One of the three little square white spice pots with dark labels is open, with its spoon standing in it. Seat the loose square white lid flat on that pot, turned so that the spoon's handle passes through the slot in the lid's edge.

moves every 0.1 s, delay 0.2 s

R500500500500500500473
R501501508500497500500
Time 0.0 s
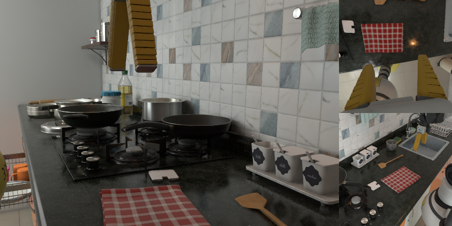C508 R486499382500600500544500410111e391384395

R503503520501493499500
R505505535501487498500
R507507547502483497500
R508510552503481497500
R509512553503480497500
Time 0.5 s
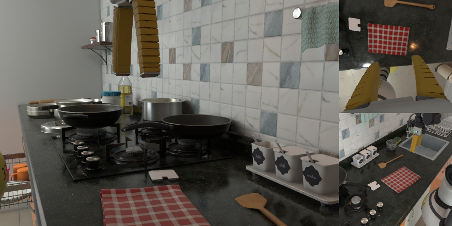C508 R487501393502600500556499417084e392384395

R508514553503480498500
R508516553504480498500
R508518552504480498500
R508520550504480498500
R507524549505480499500
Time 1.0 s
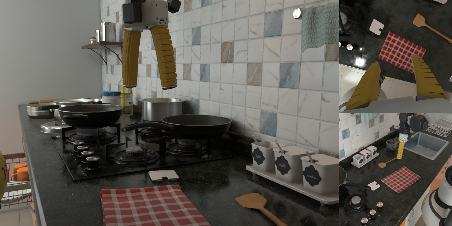C508 R492508421505600506582499443084e400385398

R507527548505480499500
R507531546505480499500
R506535544504480499500
R506539539504480499500
R506543536505480500500
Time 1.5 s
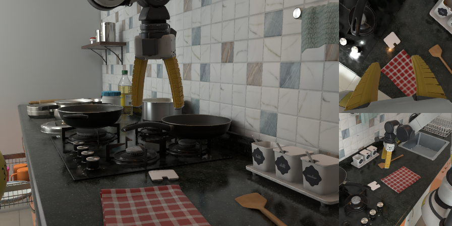C508 R495523447503599514597500476084e417390407

R505546530505480500500
R503548523504480500500
R502546516503483500500
R501541511502489501500
R501534506501494501500
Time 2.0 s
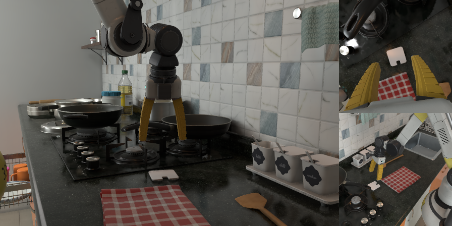C508 R497547463498598521599499513084e439405420

R500525503
R500516501500499500500
R500509500
R500504500
hold
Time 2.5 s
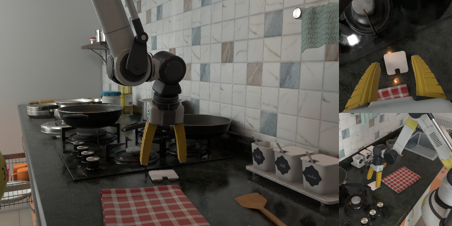C508 R498561465495597522598500522084e451417427

R500500500
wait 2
R500505500
R500512499
R500516500
R500515500
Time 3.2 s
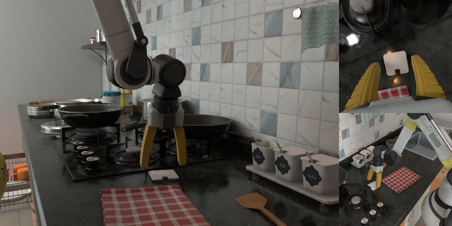C508 R497564465495597522598500522084e452418427

R500511500
R500507500
R500503500
R500501500
R500500500500500500482
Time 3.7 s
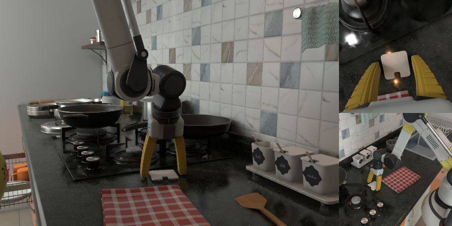C508 R498570465495597522598500522084e456423429

hold
hold
hold
hold
hold
R500499500500500500496
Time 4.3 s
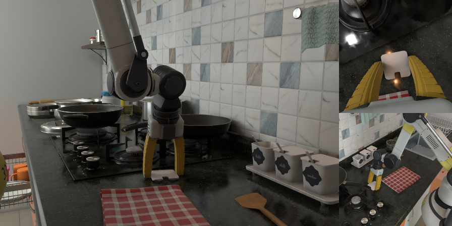C508 R498570465495597522598500522070e456424429

R500495500
R500490500
R500484500
R500482500
R500485500
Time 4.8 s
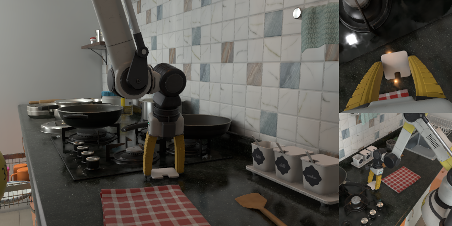C508 R498568465495597522598500522069e455422428

R500491500
R500496500
hold
hold
R506488500500504500500
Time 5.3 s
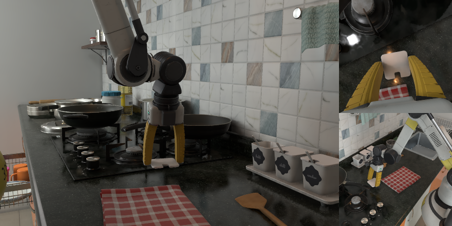C508 R498561465495597522598500522069e451417427

R514477501500510500500
R527471502500519499500
R540469503500526498500
R548471504500529498500
R552474504501530498500
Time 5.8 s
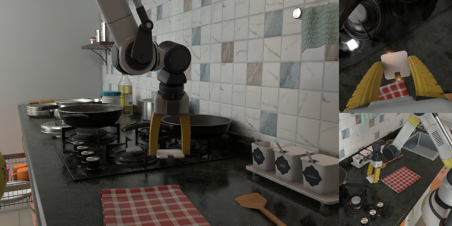C508 R504553466499598522600500507069e447412424

R553479504500530498500
R555481504500531497500
R556484504500531497500
R556487504500531497500
R557491504499530498500
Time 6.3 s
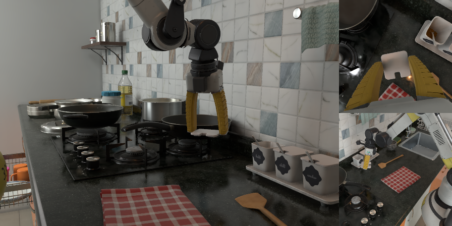C508 R531540468511598518589498454069e448412422

R556494504499529498500
R549498503499525498500
R542501503499520498500
R533502503500512498500
R524503502
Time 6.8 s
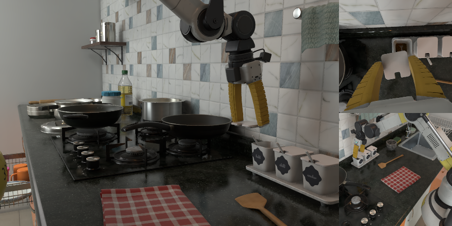C508 R559535470520598508553496416069e457424426

R514503500
R508502500
hold
R501500500
hold
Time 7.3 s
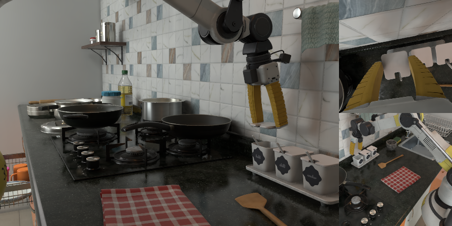C508 R571536471522597506544495410069e463433427

hold
R500507496
R499514493
R499519494500501500500
R499520497
R500517499
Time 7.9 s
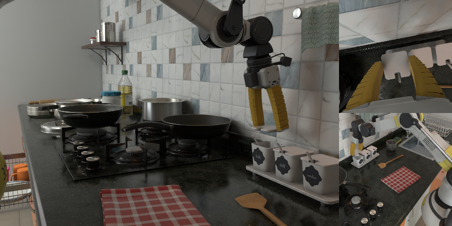C508 R571539470523597506544495410069e463434427

R500513499
R500508500
R499505501
R499503501
R500502500
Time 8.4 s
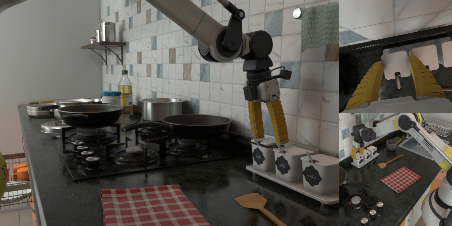C508 R571547469523597505543495410069e465438428

R500501500
hold
hold
R500501500500500500510
R500501500500500500506
